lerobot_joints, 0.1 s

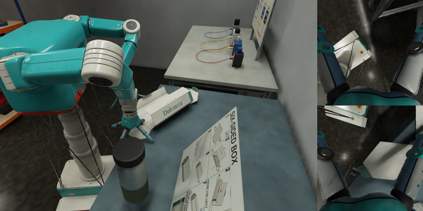R joints 101 45 -127 118 84 -43 118, 351 -212 793, -4 -6 -100, 87 -49 -1, 126, tips 0 -105 99, 105 0 99, 0 104 100, -104 0 100. L joints 88 20 -107 114 -116 71 130, 317 61 771, 19 11 -98, 96 18 21, 126, tips 0 105 99, 104 0 100, 0 -104 100, -104 0 100. Torso joints 427. Base. Camera 451 -826 1430, 3 80 -60, 100 -6 -2
{"right_j1.pos": 101.0, "right_j2.pos": 44.7, "right_j3.pos": -127.3, "right_j4.pos": 118.2, "right_j5.pos": 84.2, "right_j6.pos": -43.2, "right_j7.pos": 118.1, "right_grip.pos": 100, "right_thumb_x.pos": 0.0, "right_thumb_y.pos": -104.9, "right_thumb_z.pos": 99.0, "right_index_x.pos": 105.2, "right_index_y.pos": 0.0, "right_index_z.pos": 98.5, "right_middle_x.pos": 0.0, "right_middle_y.pos": 104.0, "right_middle_z.pos": 100.3, "right_ring_x.pos": -104.0, "right_ring_y.pos": 0.0, "right_ring_z.pos": 100.2, "left_j1.pos": 87.6, "left_j2.pos": 20.1, "left_j3.pos": -106.7, "left_j4.pos": 113.6, "left_j5.pos": -115.9, "left_j6.pos": 71.2, "left_j7.pos": 129.9, "left_grip.pos": 100, "left_thumb_x.pos": 0.0, "left_thumb_y.pos": 104.9, "left_thumb_z.pos": 99.0, "left_index_x.pos": 104.1, "left_index_y.pos": 0.0, "left_index_z.pos": 100.2, "left_middle_x.pos": 0.0, "left_middle_y.pos": -104.1, "left_middle_z.pos": 100.2, "left_ring_x.pos": -104.0, "left_ring_y.pos": 0.0, "left_ring_z.pos": 100.3, "t1.pos": 426.8, "forward.pos": 0.0, "left.pos": 0.0, "turn_left.pos": 0.0}

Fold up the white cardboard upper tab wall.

{"right_j1.pos": 100.8, "right_j2.pos": 43.6, "right_j3.pos": -127.3, "right_j4.pos": 117.3, "right_j5.pos": 85.7, "right_j6.pos": -44.2, "right_j7.pos": 117.5, "right_grip.pos": 100, "right_thumb_x.pos": 0.0, "right_thumb_y.pos": -106.0, "right_thumb_z.pos": 98.1, "right_index_x.pos": 106.7, "right_index_y.pos": 0.0, "right_index_z.pos": 96.4, "right_middle_x.pos": 0.0, "right_middle_y.pos": 105.4, "right_middle_z.pos": 98.6, "right_ring_x.pos": -105.6, "right_ring_y.pos": 0.0, "right_ring_z.pos": 98.4, "left_j1.pos": 88.2, "left_j2.pos": 19.3, "left_j3.pos": -105.4, "left_j4.pos": 111.1, "left_j5.pos": -114.2, "left_j6.pos": 71.0, "left_j7.pos": 127.8, "left_grip.pos": 100, "left_thumb_x.pos": 0.0, "left_thumb_y.pos": 105.0, "left_thumb_z.pos": 99.3, "left_index_x.pos": 104.9, "left_index_y.pos": 0.0, "left_index_z.pos": 98.9, "left_middle_x.pos": 0.0, "left_middle_y.pos": -104.9, "left_middle_z.pos": 98.9, "left_ring_x.pos": -105.8, "left_ring_y.pos": 0.0, "left_ring_z.pos": 98.1, "t1.pos": 426.8, "forward.pos": 0.0, "left.pos": 0.0, "turn_left.pos": 0.0}
